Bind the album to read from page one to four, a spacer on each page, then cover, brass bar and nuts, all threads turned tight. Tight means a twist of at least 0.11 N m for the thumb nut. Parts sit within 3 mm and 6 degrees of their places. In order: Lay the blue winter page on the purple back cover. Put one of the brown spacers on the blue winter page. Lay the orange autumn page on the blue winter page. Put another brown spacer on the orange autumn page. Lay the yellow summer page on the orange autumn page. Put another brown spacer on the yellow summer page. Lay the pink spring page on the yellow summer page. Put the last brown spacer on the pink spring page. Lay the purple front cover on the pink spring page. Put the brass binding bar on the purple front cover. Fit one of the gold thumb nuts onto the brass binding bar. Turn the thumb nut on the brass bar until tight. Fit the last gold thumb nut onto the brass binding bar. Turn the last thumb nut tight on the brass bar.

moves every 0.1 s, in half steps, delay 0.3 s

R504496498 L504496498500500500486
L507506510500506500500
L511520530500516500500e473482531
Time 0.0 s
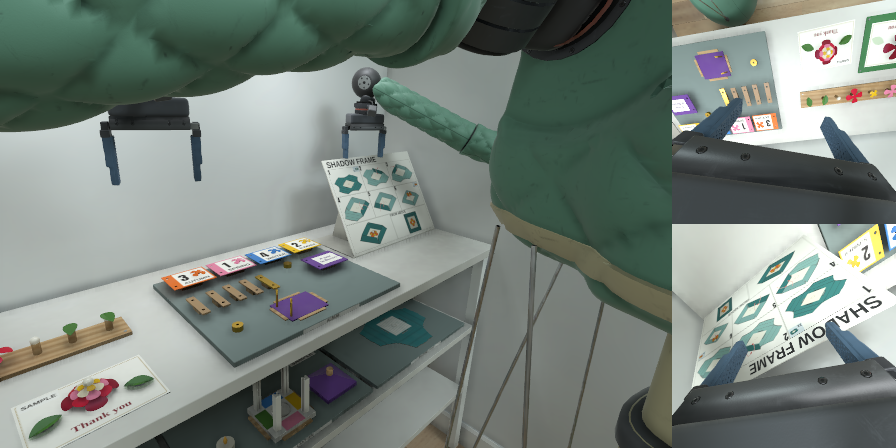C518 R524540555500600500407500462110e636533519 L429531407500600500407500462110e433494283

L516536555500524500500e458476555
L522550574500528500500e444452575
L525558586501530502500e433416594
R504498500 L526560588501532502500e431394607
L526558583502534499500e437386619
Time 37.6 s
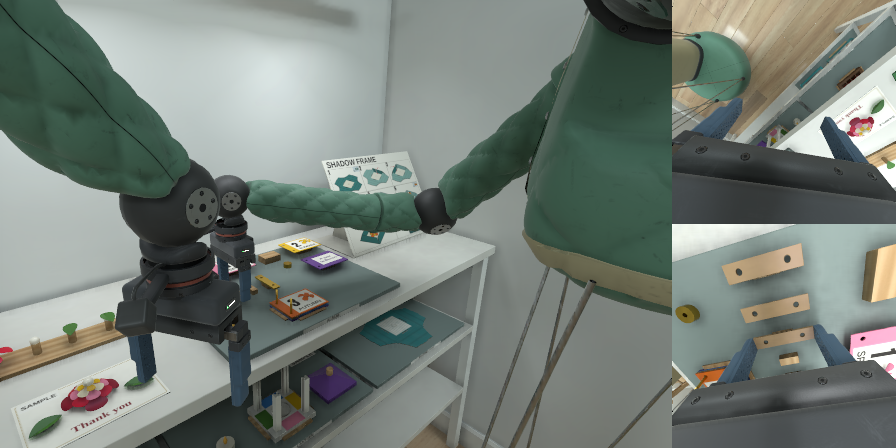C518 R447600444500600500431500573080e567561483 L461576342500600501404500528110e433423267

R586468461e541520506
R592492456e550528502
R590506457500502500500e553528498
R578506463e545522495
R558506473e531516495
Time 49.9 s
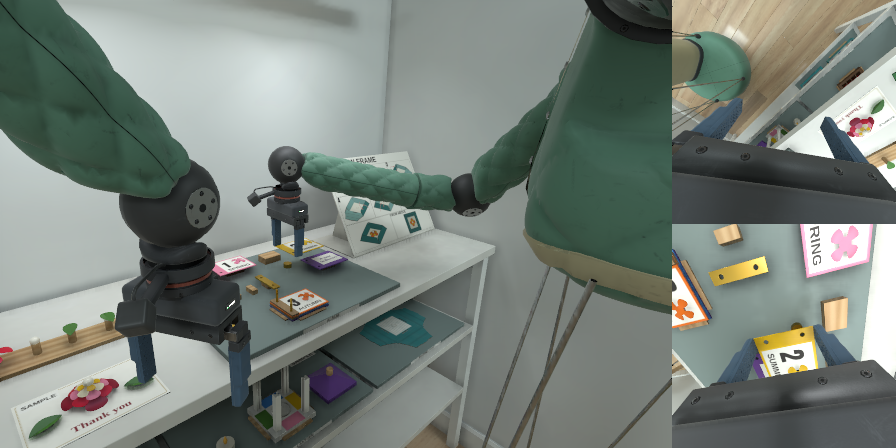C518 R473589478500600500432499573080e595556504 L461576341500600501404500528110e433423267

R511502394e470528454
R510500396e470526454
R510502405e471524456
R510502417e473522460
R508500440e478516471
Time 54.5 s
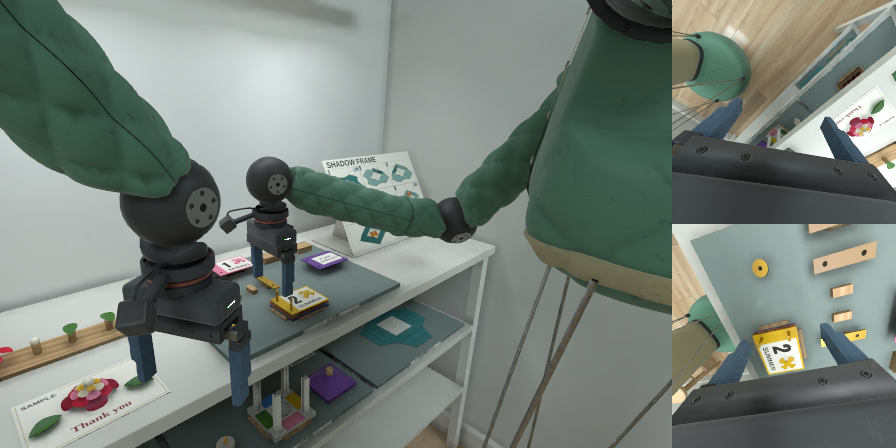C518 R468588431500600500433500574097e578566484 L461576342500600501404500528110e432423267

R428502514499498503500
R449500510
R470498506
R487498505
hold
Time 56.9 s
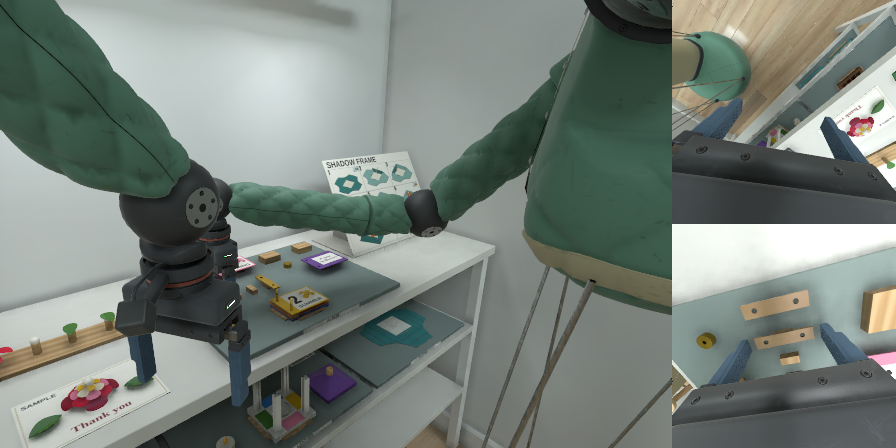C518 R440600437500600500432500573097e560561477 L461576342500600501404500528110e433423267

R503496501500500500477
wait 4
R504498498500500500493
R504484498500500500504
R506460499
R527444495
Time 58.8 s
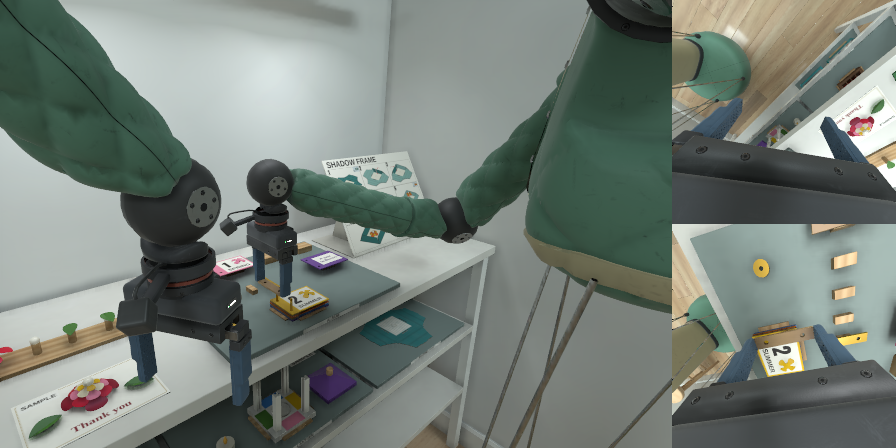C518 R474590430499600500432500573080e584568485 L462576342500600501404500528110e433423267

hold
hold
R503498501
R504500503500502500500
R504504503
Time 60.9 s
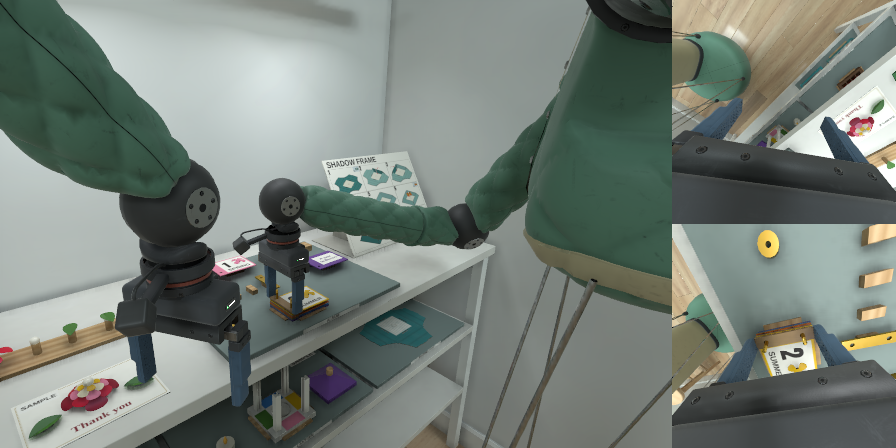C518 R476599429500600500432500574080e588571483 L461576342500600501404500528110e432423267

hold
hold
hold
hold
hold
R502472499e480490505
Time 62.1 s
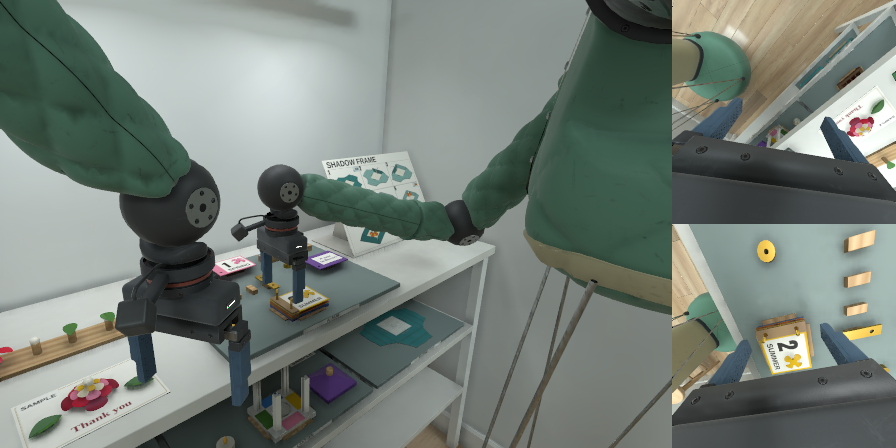C518 R474591432500600500432500574097e584568485 L462576342500600501404500528110e433423267

R416502578e439460504
R415502576e436460501
R417502575e434458498
R424502572501498502500e435458495
R428500566e436458492
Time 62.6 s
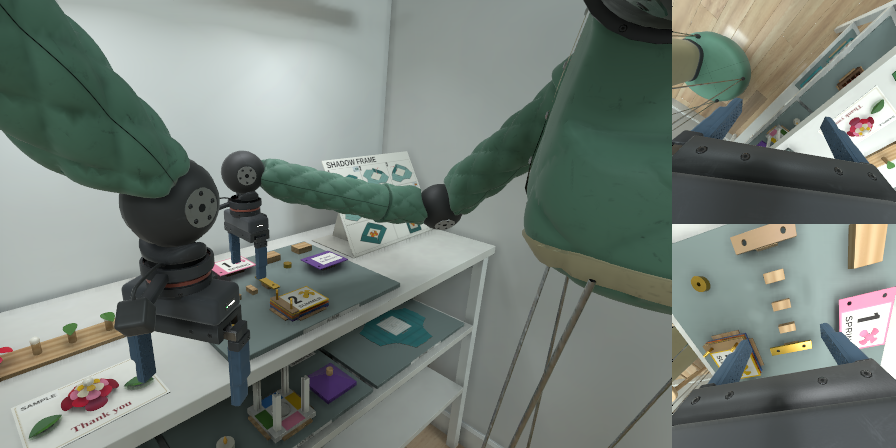C518 R452589451500600500432500574097e570558489 L461576342500600500404500528110e432423267

R448502548
R467500532
R488496515
R498496505
hold
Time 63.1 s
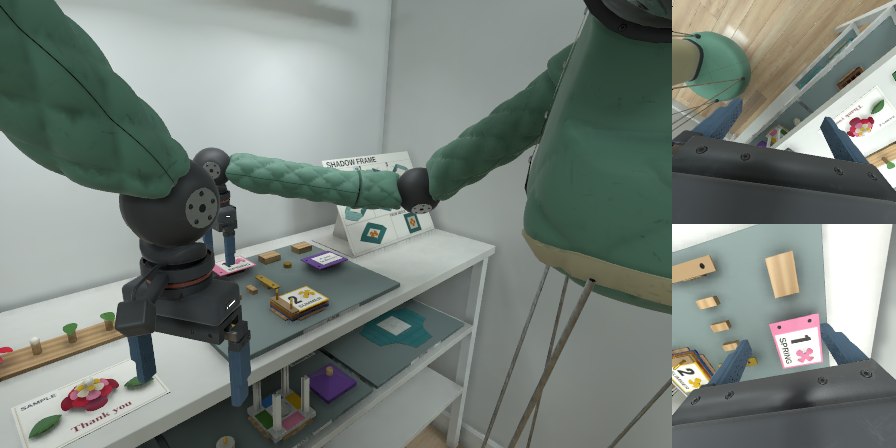C518 R432590468500600500432501573097e557549488 L461576342500600501404500528110e433423267

R504498498500500500500
R502500499
R503512501
R503524501
R504532500
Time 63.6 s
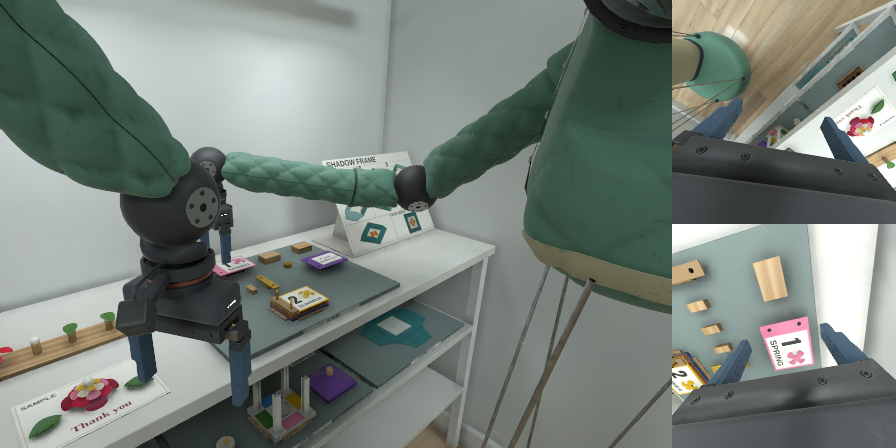C518 R430590470500600500432500573097e555548488 L462576342500600501404500528110e433423267

R504530500
R503524501
R502516499
R502508499
hold
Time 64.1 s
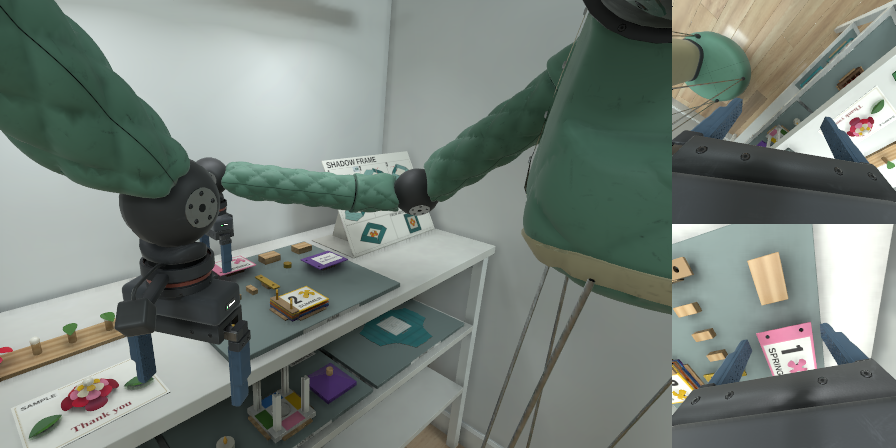C518 R430597470500600500432500573097e556550487 L461576342500600501404500528110e433423267

hold
hold
R504498500500500500477
hold
hold
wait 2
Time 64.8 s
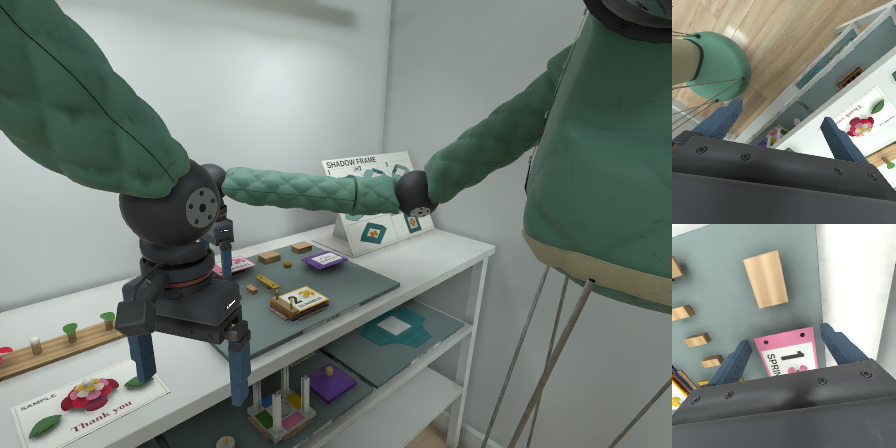C518 R430599470500600500432500573097e556551486 L461576342500600501404500528110e433423267

hold
R504484498500500500493
R507462496500500500504e487486506
R526448480e501492511
R554452455e522510509
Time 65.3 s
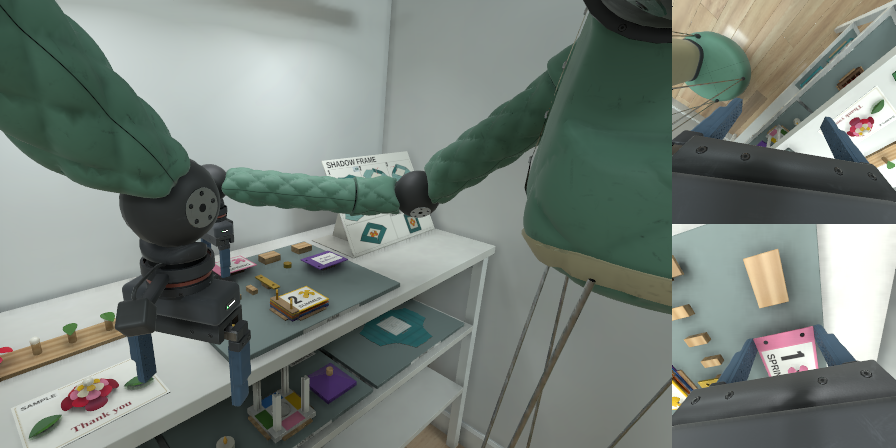C518 R430599470500600500432500573080e556551486 L461576342500600501404500528110e433423267

R578466436e539526503
R587484427e543534496
R588496426e545536491
R586504425e543538487
R587504425e545538486
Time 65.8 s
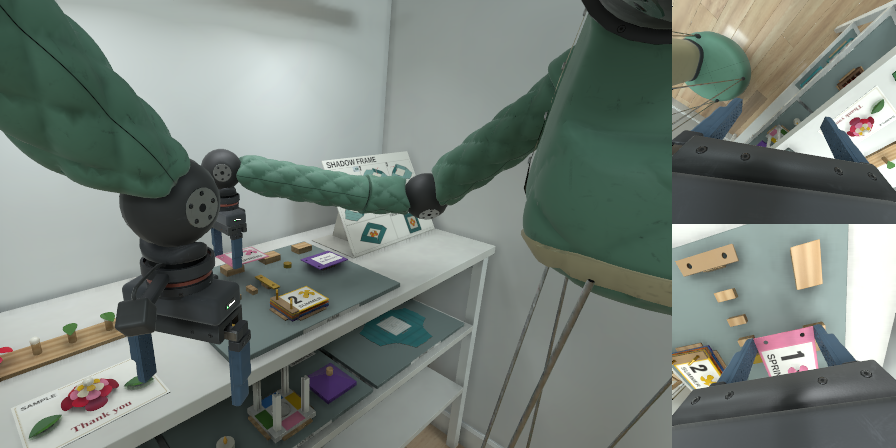C518 R444589458500600500432499573080e566555489 L462576342500600501404500528110e433423267

R587506425e545536486
R585504428e541532484
R579504435e537530484
R566502444e529524486
R547500460e516516487
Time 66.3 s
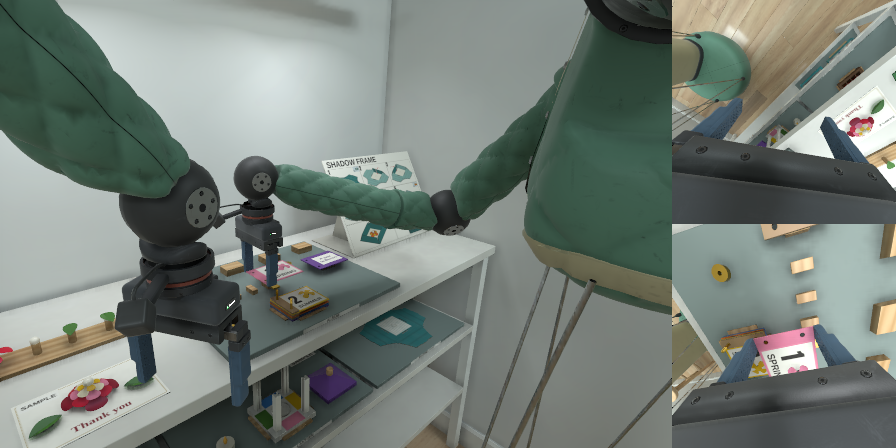C518 R466590439500600500432500573080e580565487 L461576342500600501404500528110e433423267

R527500478e504508491
R512500492500502500500
hold
hold
hold
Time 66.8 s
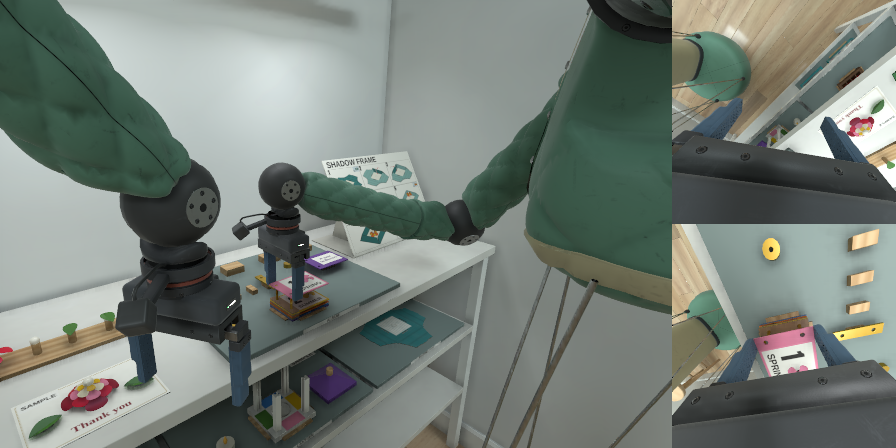C518 R477591429500600500432500573080e585569485 L462576342500600501404500528110e432423267

R503498501
R503500501
R503504501
R503508501
R503510501
R503510501
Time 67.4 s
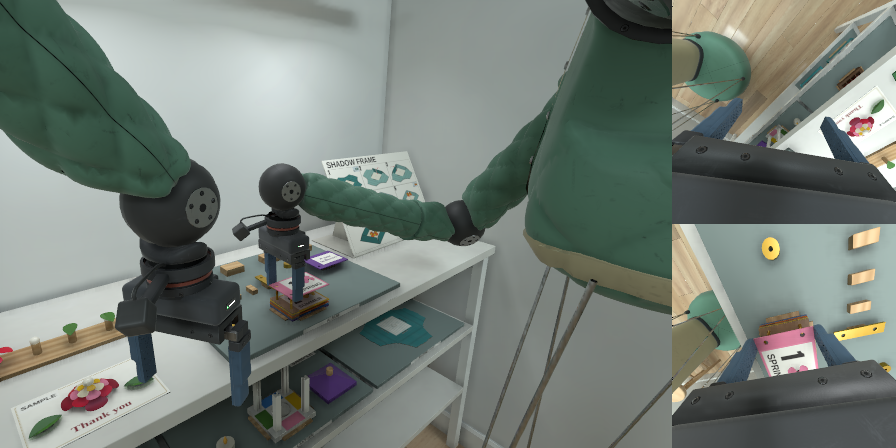C518 R477592430500600500432500574080e586569485 L461576342500600501404500528110e433423267

R503510501
R504508498
R504508498
R503508501
R503510501
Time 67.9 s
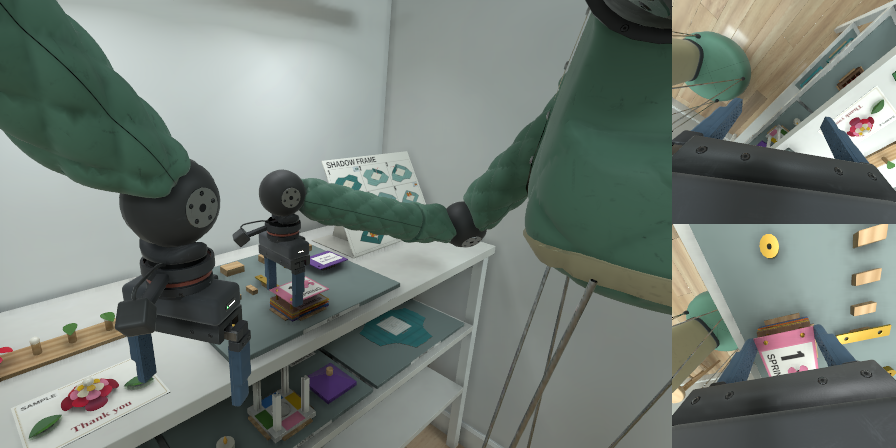C518 R477595430500600500432500574080e587570484 L461576342500600501404500528110e433423267

R503498501
hold
hold
hold
hold
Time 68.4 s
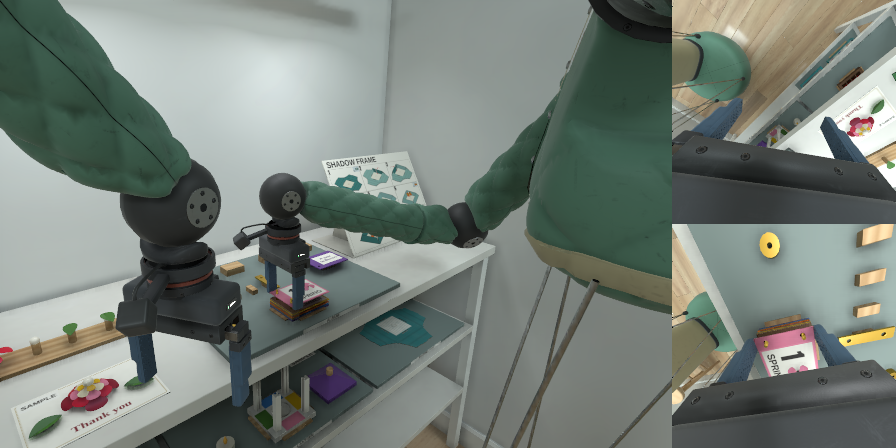C518 R477596430500600500432500574080e587570484 L462576341500600501404500528110e432423268

hold
hold
hold
R503498501500502500500
hold
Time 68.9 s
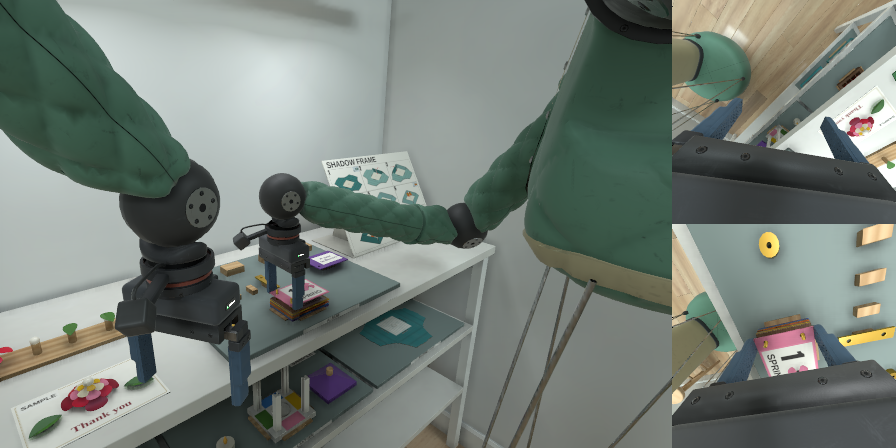C518 R477596430500600500432500574080e587570484 L461576342500600501404500528110e433423267

R503498501
hold
R502498499
hold
R502502499
R503506501
R503508501
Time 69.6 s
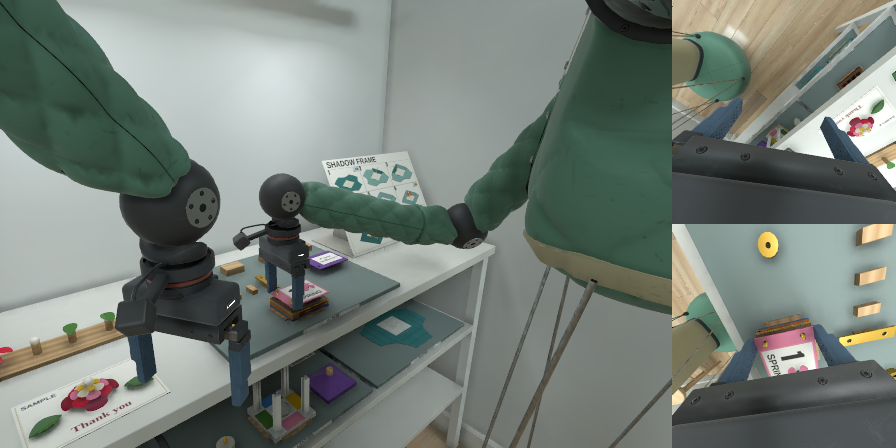C518 R477596430500600500433500574080e587570483 L461576342500600501404500528110e433423267

R503504501
hold
hold
hold
hold
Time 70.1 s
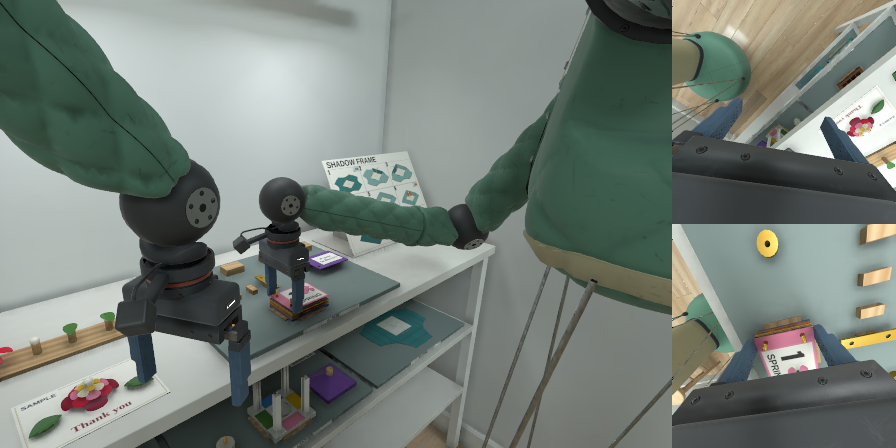C518 R477598430500600500433500574080e588571483 L461576342500600501404500528110e433423267

R503496501500498500500
R502496499
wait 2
R504500500
hold
R504498503
hold
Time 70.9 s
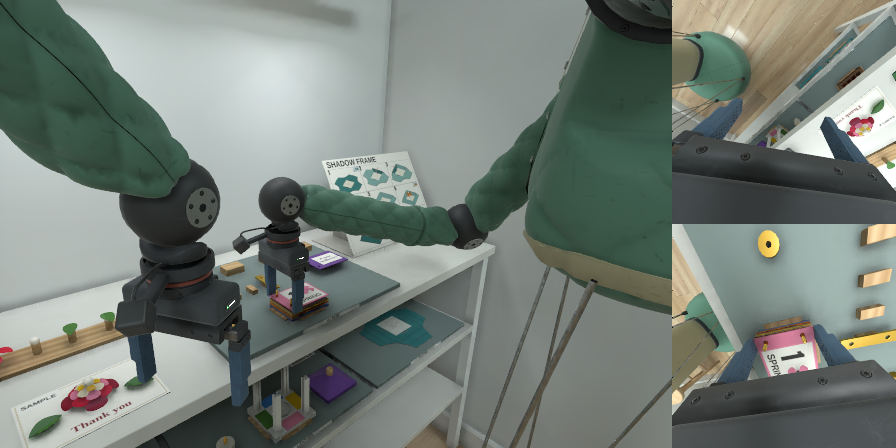C518 R477598429500600500432500574080e588571483 L461576342500600501404500528110e433423267

hold
R502498499
hold
hold
hold
R503496501500500500517
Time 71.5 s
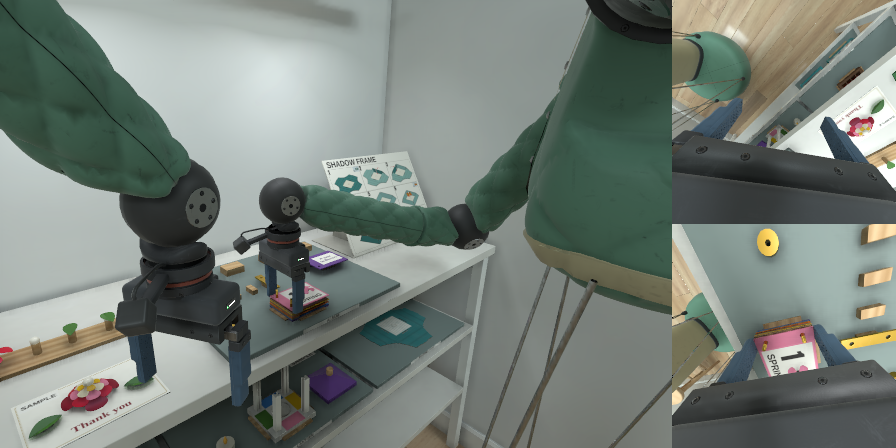C518 R477598430500600500432500574080e588571483 L461576342500600501404500528110e433423267

hold
hold
R502498499
hold
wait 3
R503474501
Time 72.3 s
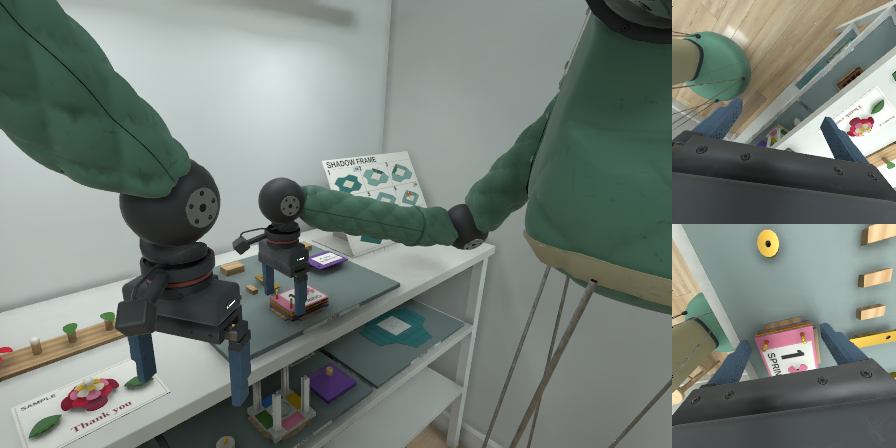C518 R477598429501600500432500574097e587571483 L461576342500600501404500528110e433423267

R498454501
R468446498e448480499
R434454498e421472490
R408472499e409472479
R399492499e409474470
R396502499e410472467
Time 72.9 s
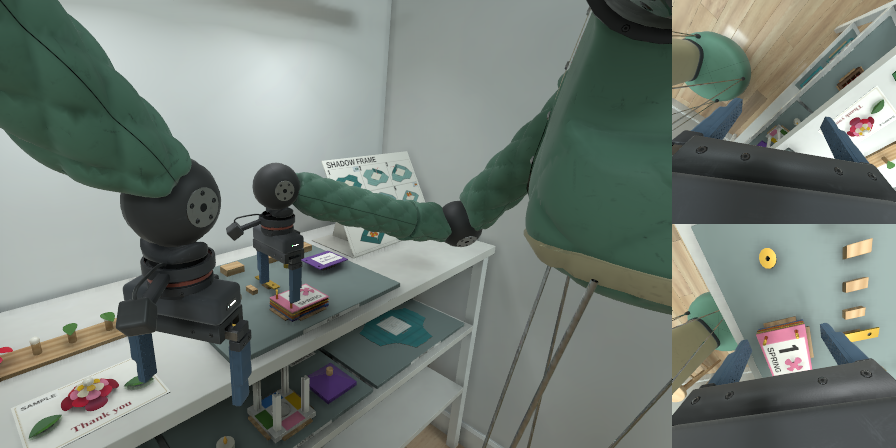C518 R472590429500600500432500574097e583569483 L462576342500600500404500528110e433423267

R398502498499498503500e414468467
R406504500e420468466
R418502501e427468467
R439502499e444474472
R462500499
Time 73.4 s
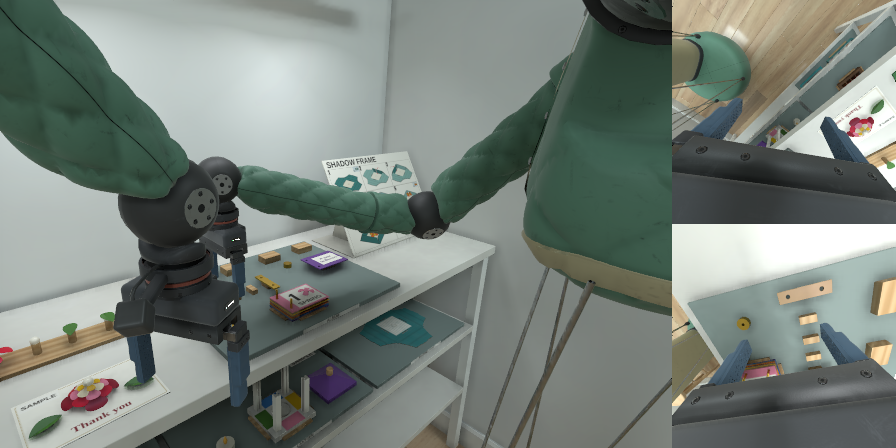C518 R445589429501600500432501573097e561562477 L461576342500600500404500528110e433423267

R482498500
hold
hold
hold
R503514501
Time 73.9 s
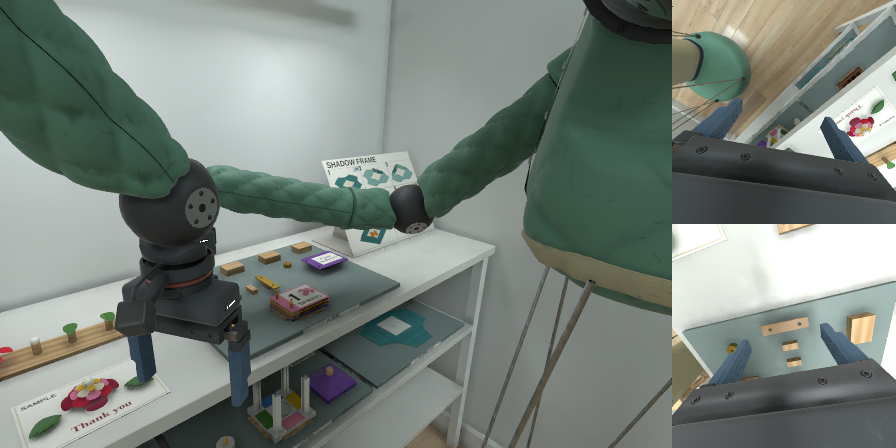C518 R432590429500600500432500573097e550557471 L461576342500600501404500528110e433423267

R503528501
R503536501
R503534501
R504530500
R503520501
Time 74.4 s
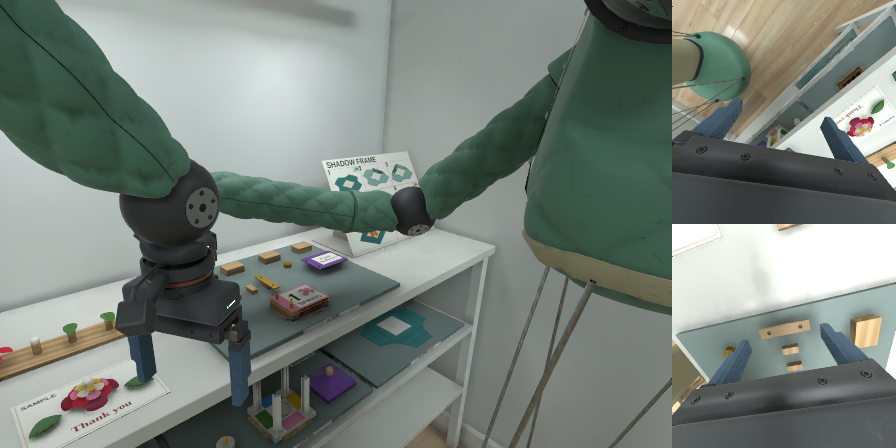C518 R432594429500600500432500573097e550558471 L461576342500600501404500528110e433423267

R503510501
hold
hold
hold
R503496501500500500477
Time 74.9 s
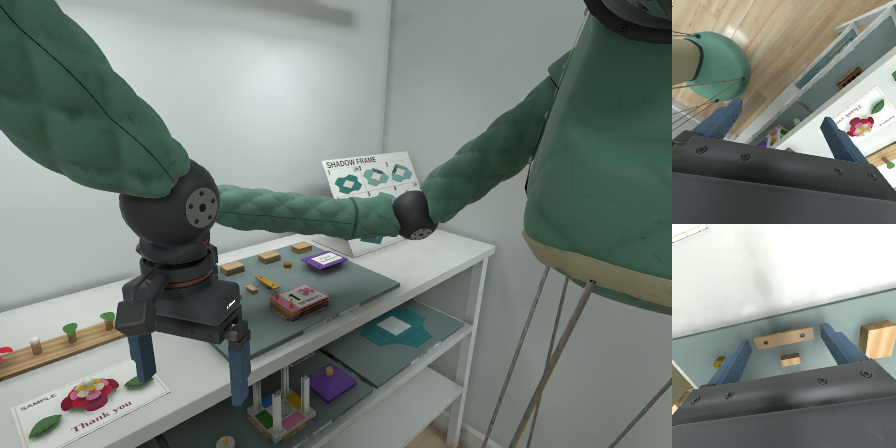C518 R432600429500600500432500573097e552560469 L461576342500600501404500528110e433423267

hold
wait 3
R502496499501500502493
R504484500501500502504e487490502
R507464501500500500500e485484505
R525450501e497490513
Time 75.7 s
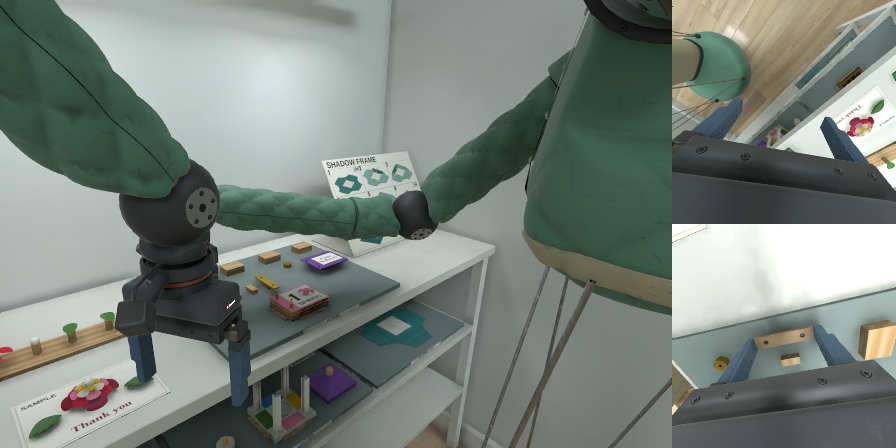C518 R432600429500600500432500573080e552560469 L461576342500600501404500528110e433423267

R558446500
R588458501
R602478502
R608494501e570526528
R608502501e573524528
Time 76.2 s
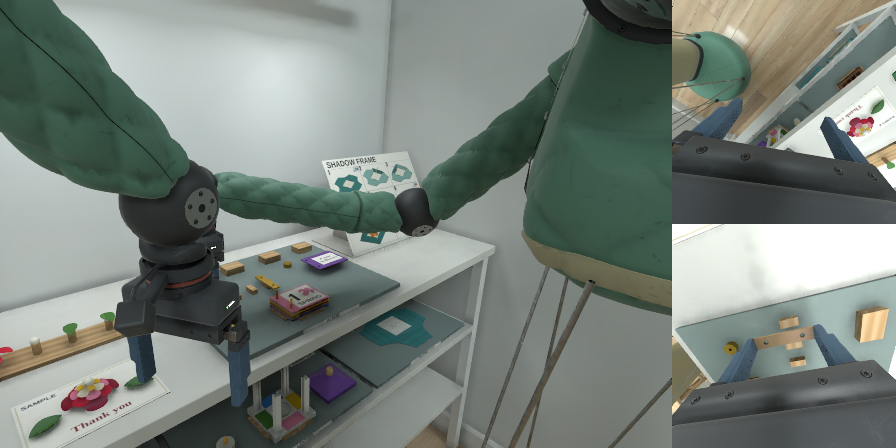C518 R440591429499600500432499573080e558561475 L461576342500600501404500528110e433423267

R601504501e570522523
R594506500e565520519
R576504500
R556502501
R532500502
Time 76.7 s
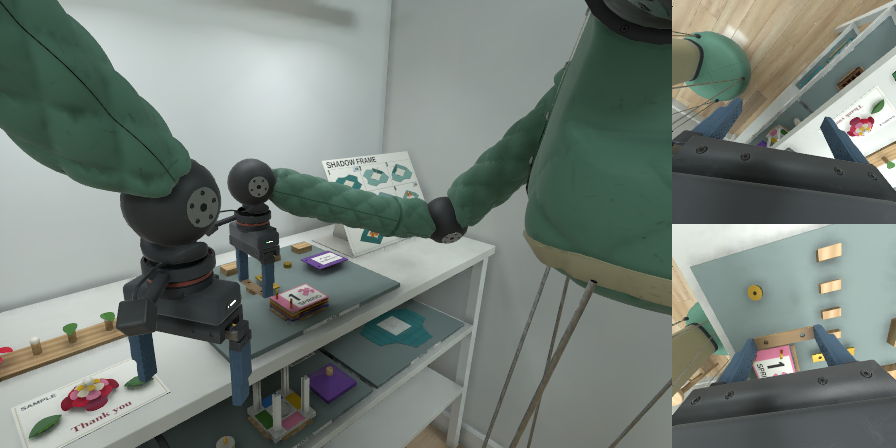C518 R464590429499600500432499573080e575567482 L462576342500600501404500528110e433423267

hold
R504498500
hold
hold
R503498501
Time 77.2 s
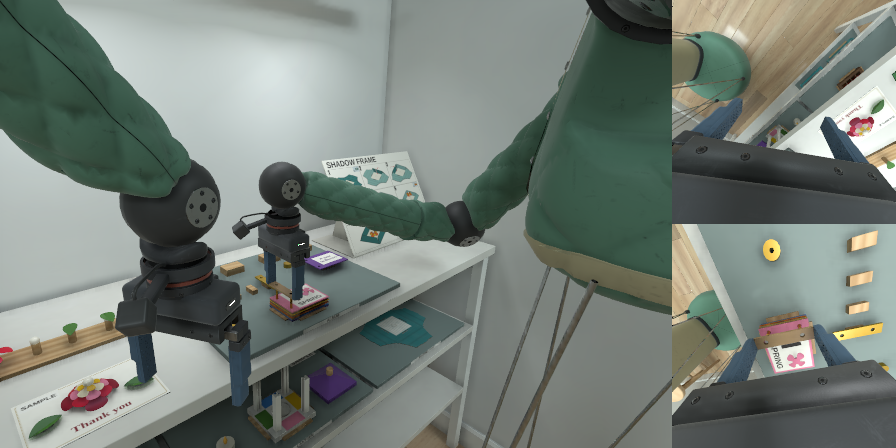C518 R476591430500600500432500573080e585569484 L462576342500600501404500528110e433423267

R504500500
R504504500
R503508501
R503510501
R503508501
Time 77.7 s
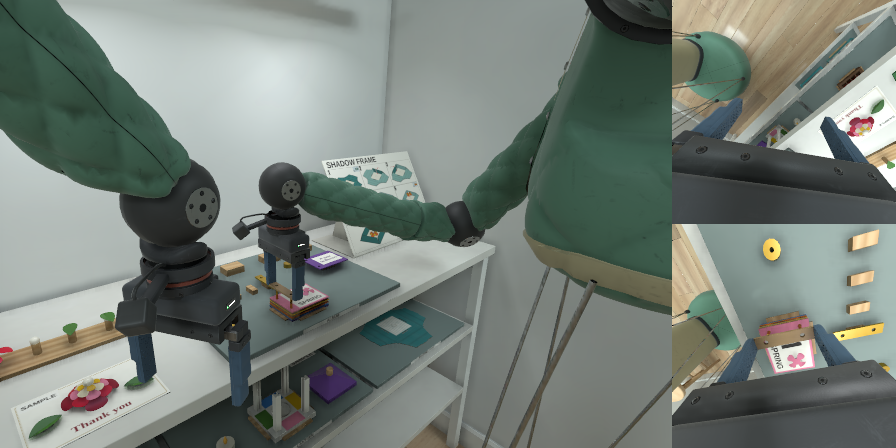C518 R477591429500600500432500573080e586569484 L461576342500600501404500528110e433423267

R502508499
R502508499
R503510501
R503510501
R503508501
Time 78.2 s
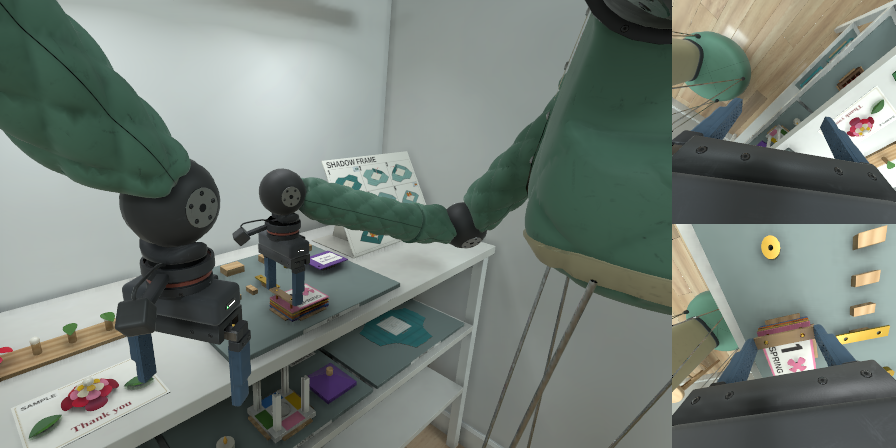C518 R476594429500600500432500573080e587570483 L461576342500600501404500528110e433423267

R503508501
R503506501
hold
R502498499
hold
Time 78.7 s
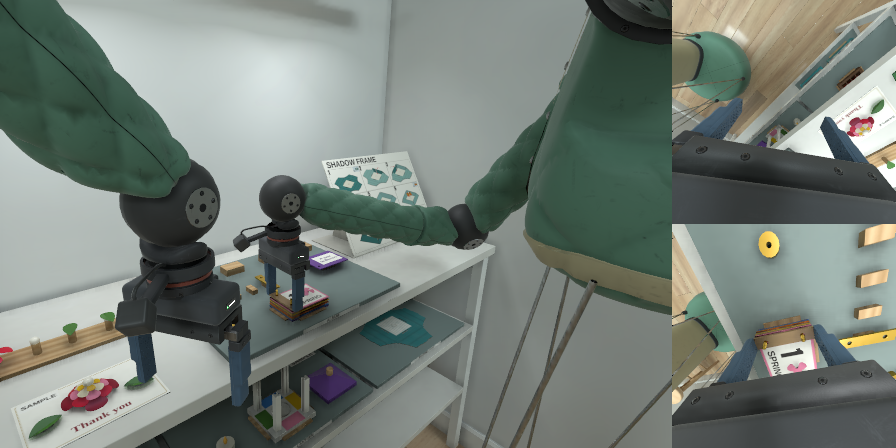C518 R477597430500600500432500573080e588571483 L461576342500600501404500528110e433423267

hold
R504498500500500500517
hold
hold
hold
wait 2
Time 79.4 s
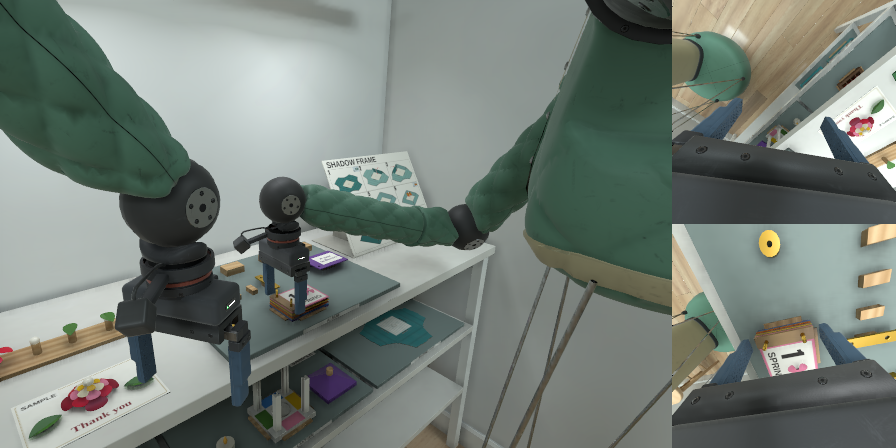C518 R477598429500600500432500573097e588571483 L461576342500600501404500528110e433423267

R503476501e485490505
R504454507e481484512
R508446534e495480525
R517456565e514476538
R524476588e532476546
R527492598e542476548
R528502605e546476546
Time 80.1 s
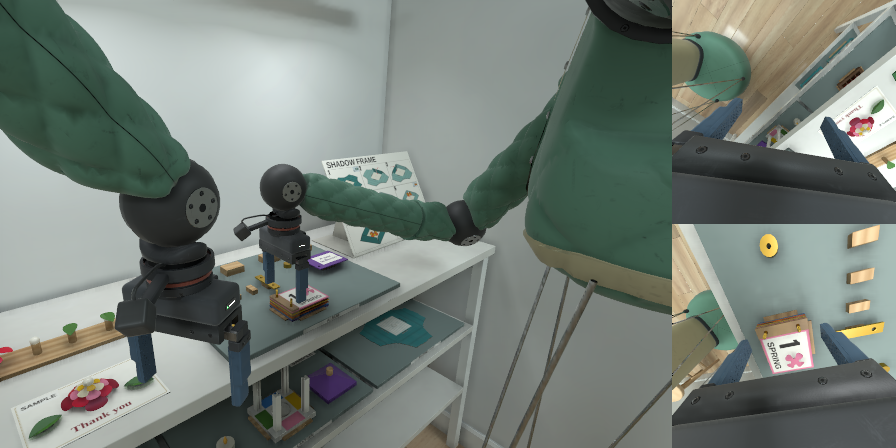C518 R477591432500600500432500573097e587568486 L461576342500600501404500528110e433423268

R527502603e545474545
R526504601e543474541
R526504601e542474539
R525502590e537476533
R524502582e531478529
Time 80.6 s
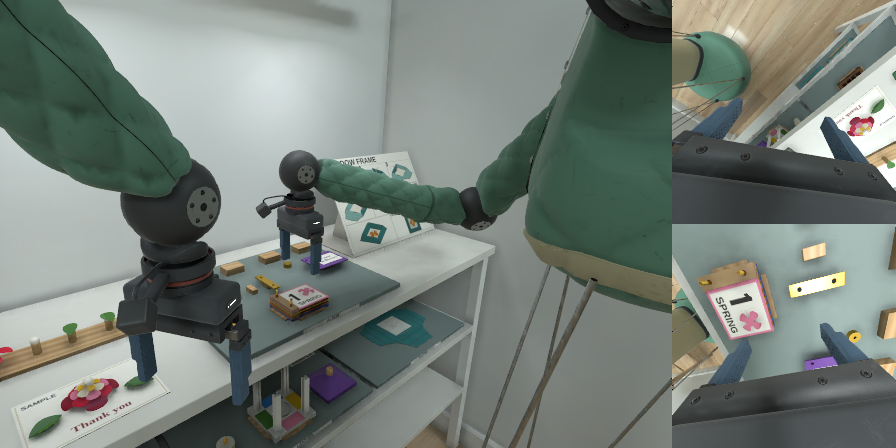C518 R484589461500600500432500573097e602561501 L462576342500600501404500528110e433423267

R516500559
R510498538
R506498517
hold
R503498501
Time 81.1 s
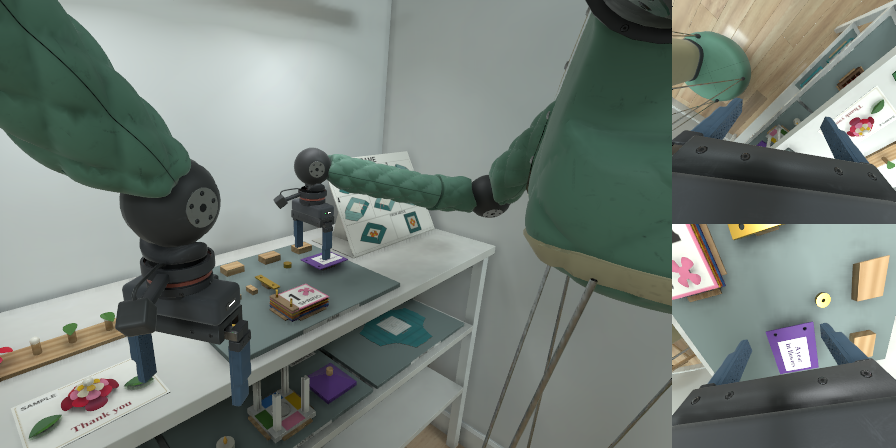C518 R489590480500600500432500573097e610556507 L462576342500600501404500528110e433423267

hold
hold
hold
R502520499
R502540499
R504544498
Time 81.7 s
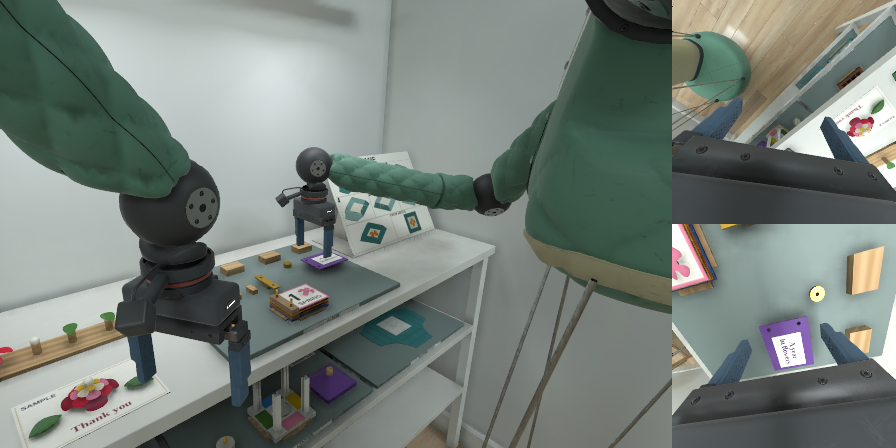C518 R489590483500600500432500573097e611555508 L461576342500600501404500528110e433423267

R503532501
R503518501
hold
hold
hold
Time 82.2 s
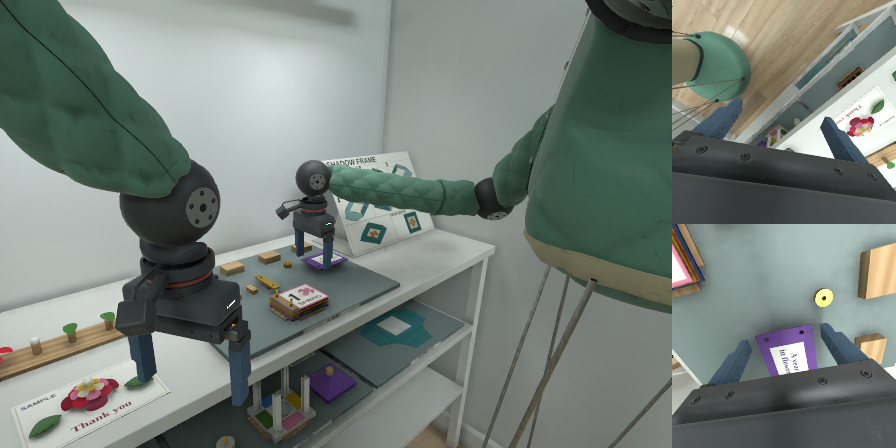C518 R489599483500600500432500573097e613558506 L461576342500600501404500528110e433423267

R503498501500500500477
hold
hold
R502496499
hold
R503496501501500502493
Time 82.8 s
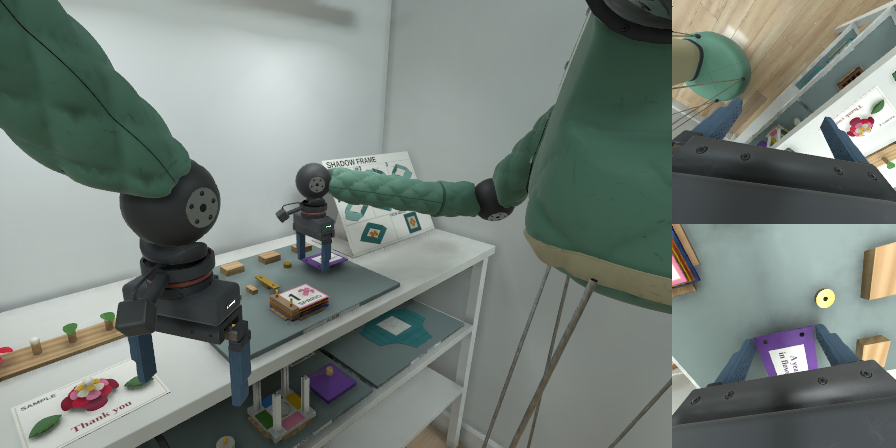C518 R489599483500600500432500573079e613558506 L461576342500600501404500528110e433423267

R504486498501500502504
R503468496
R497456477e472492503
R490454445e458500492
R484464419e448514477
R479480405e443522466
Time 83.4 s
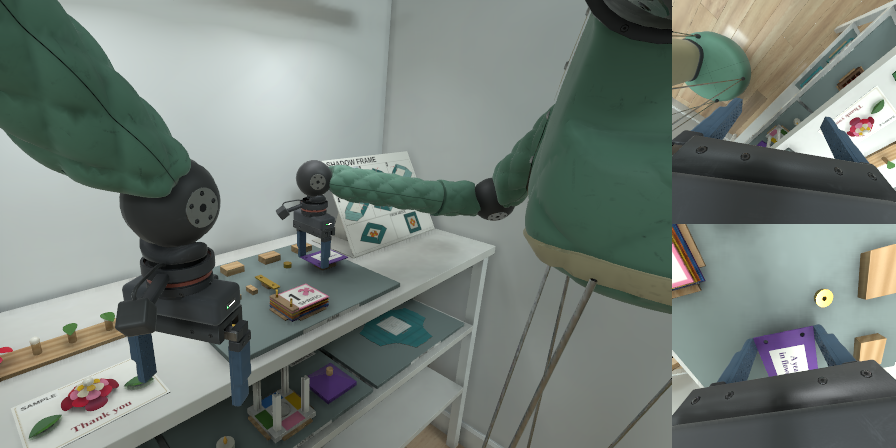C518 R489596482499600500432499573080e613558506 L461576342500600501404500528110e433423267

R480494403e444524459
R480500403e444526455
R480502403e444526452
R479504401e443526450
R480502407e446522451
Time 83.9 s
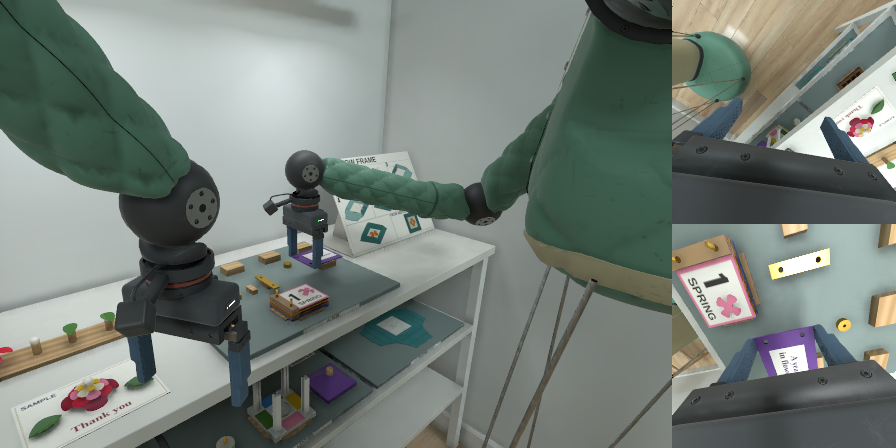C518 R483589459500600501432499573080e599563498 L461576341500600501404500528110e433423267

R485502416e452520455
R488500432e461514462
R492500453e470510472
R496498475e480504483
hold
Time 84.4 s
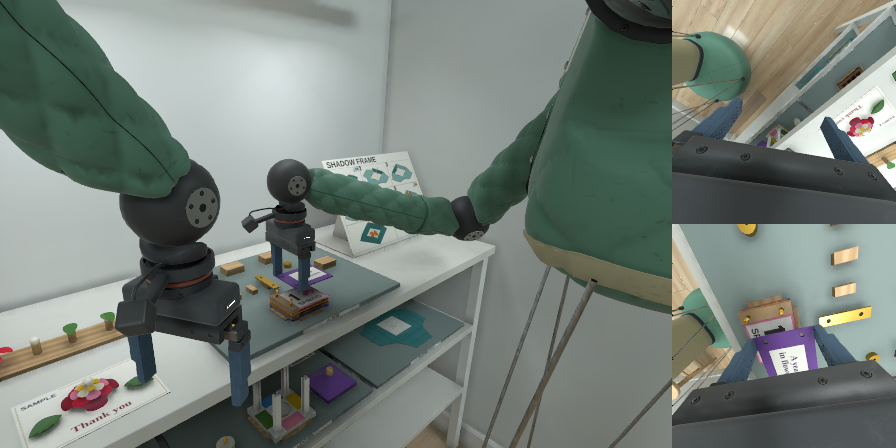C518 R478591435500600501432499573080e588568486 L461576342500600501404500528110e433423267

R504498498
hold
hold
hold
R502500499
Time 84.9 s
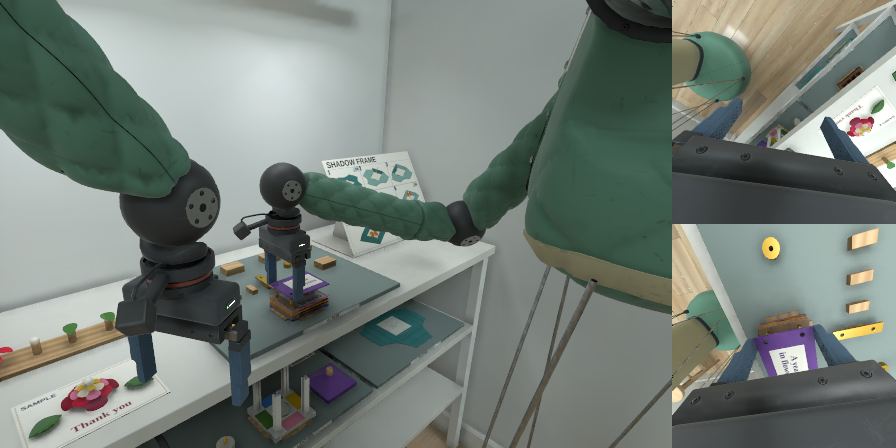C518 R477591430500600500432499573080e586569484 L462576342500600500404500528110e432423268

R503504501
R503508501
R503510501
R503510501
R503508501
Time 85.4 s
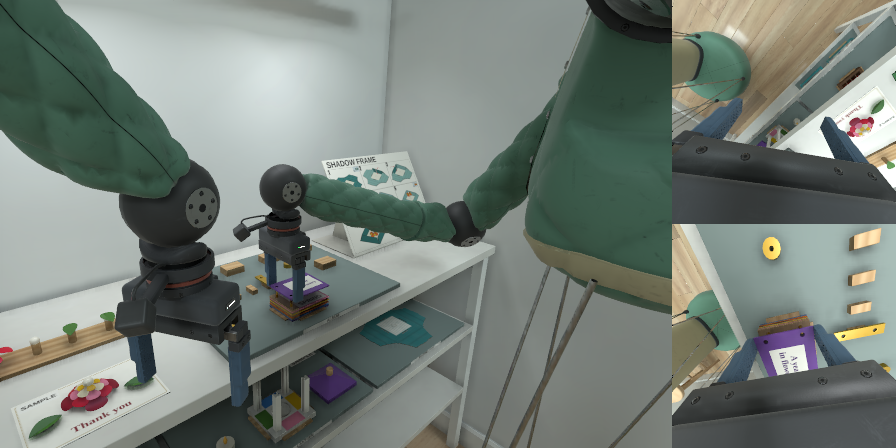C518 R477592430500600500432499573080e586569484 L461576341500600501404500528110e432423267

R503508501
R502508499
R502508499
R503506501
hold
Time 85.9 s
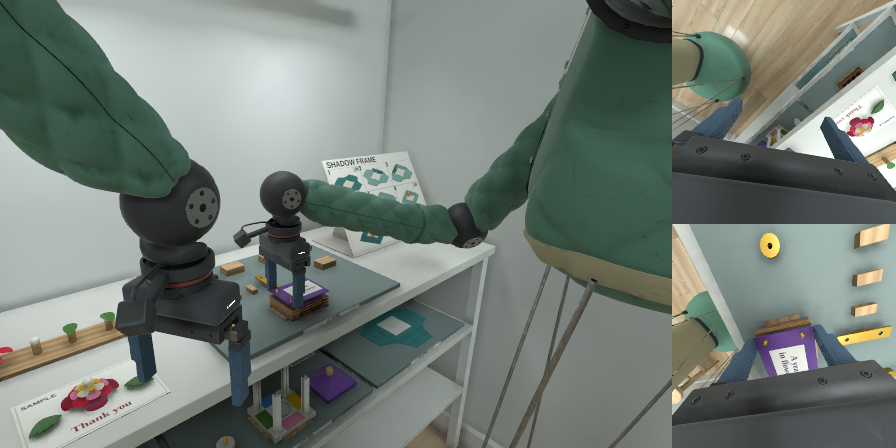C518 R477596430500600500432500573080e587570483 L461576342500600501404500528110e432423267

hold
hold
R502498499500500500517
hold
hold
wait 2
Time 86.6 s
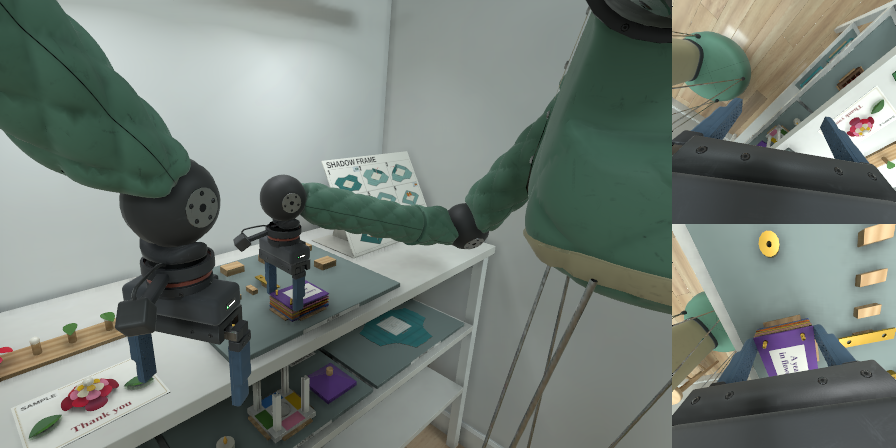C518 R477597430500600500432500573080e588571483 L461576342500600501404500528110e432423267

hold
R503478501
R501458506e480486510
R488454533
R473464563
R464482581
